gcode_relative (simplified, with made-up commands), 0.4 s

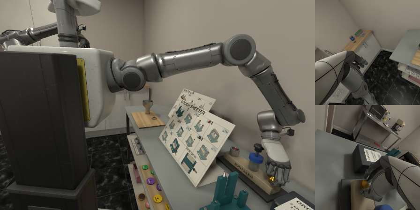R -9 -814 72, 0 0 -100, -98 18 0, 28, tips 15 28 134, 26 72 135, 7 71 135, -11 46 61. L 592 248 522, 0 0 -100, -100 0 0, 104, tips 9 10 133, 25 -112 135, 7 -113 135, -11 -113 131. Base. Camera -494 -376 491, 96 6 -29, 7 -100 4

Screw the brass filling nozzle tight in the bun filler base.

T1 G91 G1 X0.5 Y0.1 Z0.3 A0.1 B0.0 C40.5 S28.2
T1 M100 (index) -0.1 1.1 0.0
T1 M100 (ring) 0.5 -1.5 7.8
